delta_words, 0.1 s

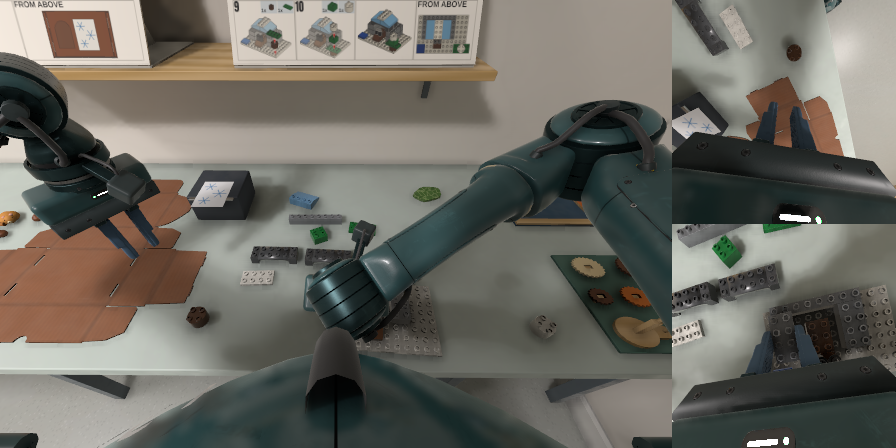R 18 408 230, 4 86 51, 100 0 -8, 30. L -292 297 250, -1 100 0, -62 -1 -79, 19. Base. Head 0 46. Camera 455, 0 72 70, 100 0 0

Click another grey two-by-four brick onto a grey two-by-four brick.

R right 1 down 8 tipnear 1 close 30 L away 1 tipaway 0 B500500500
